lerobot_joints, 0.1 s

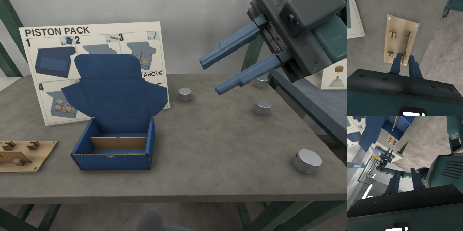R joints 113 68 -76 127 -35 59 -72, 297 -91 1100, -1 85 -52, -71 -37 -59, 30. L joints 110 74 -96 106 99 -101 -64, 405 383 916, -1 0 -100, -99 11 1, 20. Torso joints 255. Base. Head -7 40. Camera 113 -11 1192, 76 -10 -65, -13 -99 0
{"right_j1.pos": 112.7, "right_j2.pos": 68.4, "right_j3.pos": -75.6, "right_j4.pos": 126.6, "right_j5.pos": -34.7, "right_j6.pos": 58.9, "right_j7.pos": -71.9, "right_grip.pos": 27, "left_j1.pos": 110.2, "left_j2.pos": 74.4, "left_j3.pos": -96.4, "left_j4.pos": 105.8, "left_j5.pos": 99.2, "left_j6.pos": -101.3, "left_j7.pos": -64.3, "left_grip.pos": 18, "t1.pos": 254.8, "forward.pos": 0.0, "left.pos": 0.0, "turn_left.pos": 0.0, "pan.pos": -7.2, "tilt.pos": 40.3}

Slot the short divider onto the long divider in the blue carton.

{"right_j1.pos": 112.7, "right_j2.pos": 68.4, "right_j3.pos": -75.6, "right_j4.pos": 126.6, "right_j5.pos": -34.7, "right_j6.pos": 59.0, "right_j7.pos": -71.9, "right_grip.pos": 27, "left_j1.pos": 107.3, "left_j2.pos": 75.4, "left_j3.pos": -97.2, "left_j4.pos": 107.2, "left_j5.pos": 97.4, "left_j6.pos": -98.1, "left_j7.pos": -64.3, "left_grip.pos": 18, "t1.pos": 254.8, "forward.pos": -0.1, "left.pos": 0.2, "turn_left.pos": 0.0, "pan.pos": -7.1, "tilt.pos": 40.3}
